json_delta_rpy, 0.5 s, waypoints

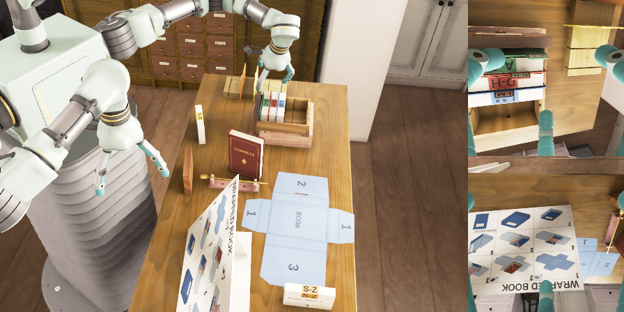R 378 -59 348, 0 0 -100, 0 100 0, 142, tips 0 -82 147, 71 41 147, -71 41 147. L 313 591 184, -29 14 -95, -85 42 32, 95, tips 0 61 147, 46 -26 147, -45 -26 147. Base. Camera 985 -456 1098, -43 55 -72, 79 61 0

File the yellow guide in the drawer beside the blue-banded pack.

{"right": {"position": {"x": 0.1, "y": 0.0, "z": 0.0}}, "left": {"position": {"x": -20.9, "y": 16.5, "z": -0.1}, "rotation": {"roll": -1.5, "pitch": -3.3, "yaw": -36.9}, "grip": 0.39, "thumb": {"thumb_x": 0.0, "thumb_y": -18.1, "thumb_z": 0.0}, "index": {"index_x": -19.9, "index_y": 11.2, "index_z": 0.1}, "middle": {"middle_x": 19.0, "middle_y": 11.2, "middle_z": 0.1}}}
